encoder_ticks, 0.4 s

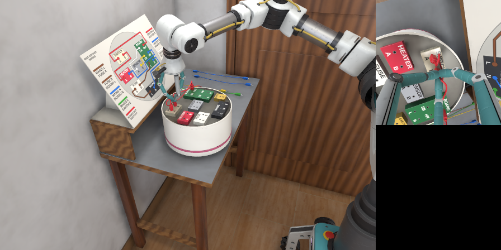R joints 125 19 -106 79 102 -90 106, 747 -106 943, 13 -16 -98, 63 -75 21, 0, tips 0 -3 199, 5 3 199, -8 6 199. Torso joints 198. Base. Camera 351 764 1553, 29 -73 -61, -94 -32 -7
3470,2265,838,2941,3204,1022,3257,0,0,-3,199,5,3,199,-8,6,199,198,0,0,2048

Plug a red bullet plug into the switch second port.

3473,2263,840,2936,3209,1016,3252,16,0,-17,200,15,8,199,-15,8,199,197,0,0,2048
